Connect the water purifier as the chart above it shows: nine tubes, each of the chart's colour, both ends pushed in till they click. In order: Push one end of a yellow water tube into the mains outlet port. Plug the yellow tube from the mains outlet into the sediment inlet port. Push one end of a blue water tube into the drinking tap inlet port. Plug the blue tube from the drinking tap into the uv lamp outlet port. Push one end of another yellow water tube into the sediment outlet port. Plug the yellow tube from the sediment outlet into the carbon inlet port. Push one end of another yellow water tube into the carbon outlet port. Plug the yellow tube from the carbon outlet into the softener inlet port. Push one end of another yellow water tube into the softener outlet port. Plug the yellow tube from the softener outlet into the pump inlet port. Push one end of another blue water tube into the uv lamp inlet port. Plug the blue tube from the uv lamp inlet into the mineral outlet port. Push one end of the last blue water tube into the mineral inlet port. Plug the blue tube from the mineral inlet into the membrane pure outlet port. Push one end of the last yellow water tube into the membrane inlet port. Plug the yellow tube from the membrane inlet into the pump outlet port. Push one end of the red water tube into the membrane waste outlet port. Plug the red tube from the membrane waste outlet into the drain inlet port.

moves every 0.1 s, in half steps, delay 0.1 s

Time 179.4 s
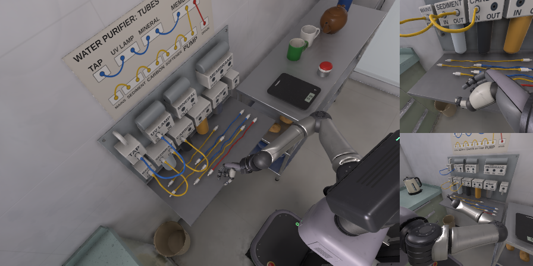C558 R486730323449564442433512573012t513522604i513557605m505536562r492534555e588702371

R415530506531480504500
R400526517521486502500
R391522528e417502481
R394518530
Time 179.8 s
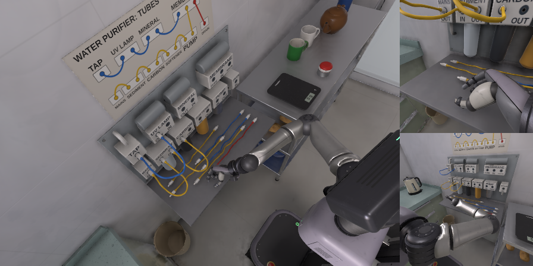C558 R471735325453571447425501567012t513522604i513557605m505536562r492534555e576702368

R423512524
hold
hold
hold
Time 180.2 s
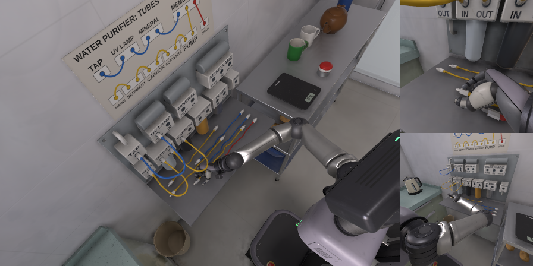C558 R461736328453571447425500566012t513522604i513557605m505536562r492534555e569702366

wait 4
R500500500
hold
hold
hold
R491506511
R484512524
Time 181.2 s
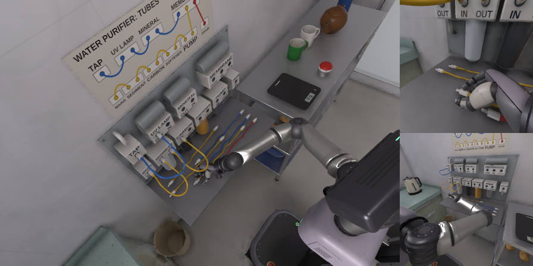C558 R461737329453571447425500567012t513522604i513557605m505536562r492534555e569702366

R484520524
R490522513
R497524503
R499522497
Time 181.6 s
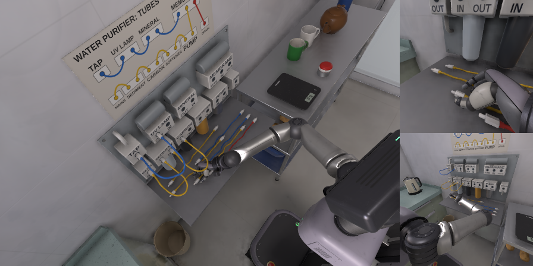C558 R459740332453571447425500567012t513522604i513557605m505536562r492534555e568703365

hold
hold
R501504498
hold
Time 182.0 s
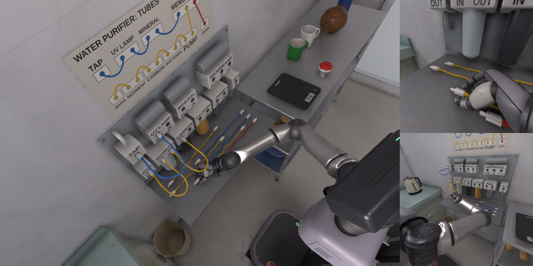C558 R459742332453571447425500567012t513522604i513557605m505536562r492534555e568704365

Rt499500500
hold
Rt499504500i500495500
hold
Rt499505500i500495500
Rt499505500i500494500
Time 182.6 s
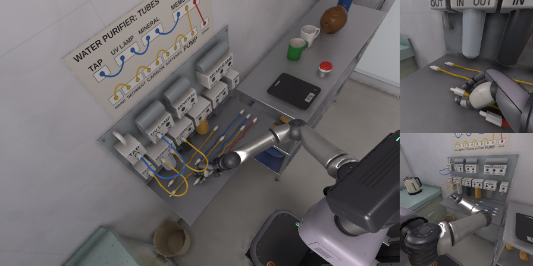C558 R459742332453570447425500567008t514524605i513554606m505536562r492534555e568704365

Ri500494500
Rt499505500i500493500
Rt500503499i501495498
Rt500509497i501490496m500500499r500500499
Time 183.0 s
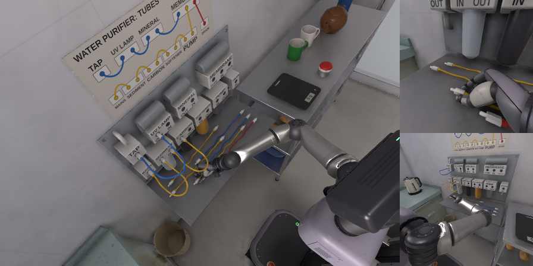C558 R459741332453570447425500567004t513527605i513551607m505536562r492534555e568704365

Rt501514495i503485494m500500497r500500497
Rt500515494
Rt500515495i502485495m500500497
Rm500500497r500500498
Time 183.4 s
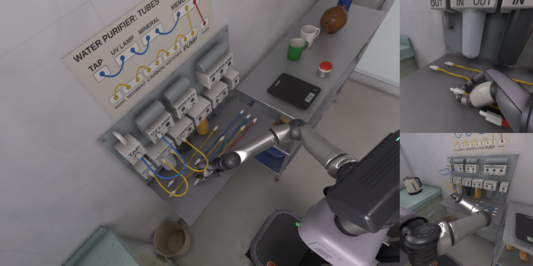C558 R459742332453571447425500567002t514528604i514550606m505537560r492534553e568704365

Ri502485494r500500498
hold
Rm500500497r500500498
hold
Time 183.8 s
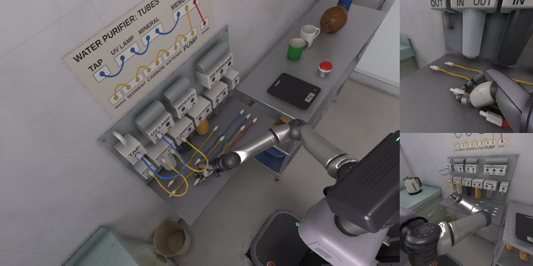C558 R459742332453570447425500567003t514528604i514549606m505537557r492534551e568704365

hold
Rm500501498r500501498
hold
hold
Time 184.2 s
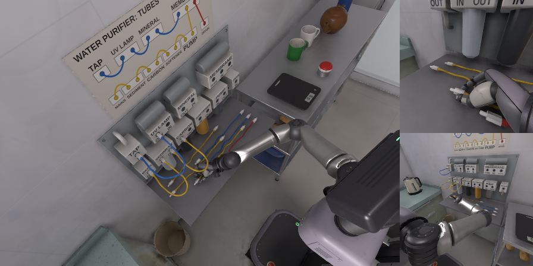C558 R459742332453570447425500567003t514528604i514549606m505537554r492534549e568704365

R501492498
R504480495499500502500t501515495m500500499r500501499
R520468482495496507500
R539458469488492514500t501510497i500490497r500501499e545510512
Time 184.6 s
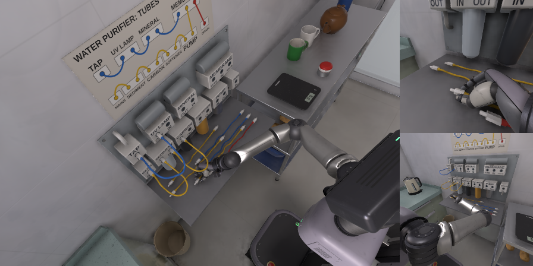C558 R459740332453570447425500567003t513528604i514549606m505538553r492535547e568703366

R555452458483490521500t501507498i500494498
R561446454479490524500m500500501r500500501
R561434452475492529500t501508498i501492497
R561424454474494530500t501509498i501490497
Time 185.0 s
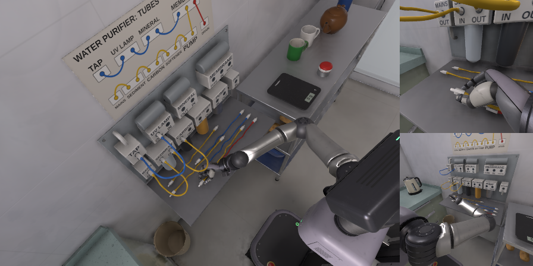C558 R467732325448559438422498563004t513528604i513550606m505538553r492536547e579706368

R557410457473496534500t502511497i502489496
R553398461472496536500t502512496i502488496r500501499e561534495
R545386469470498540500t502514495i503486495e550536490
R538380477470502540500t502515495i503485495m500500499e538538488
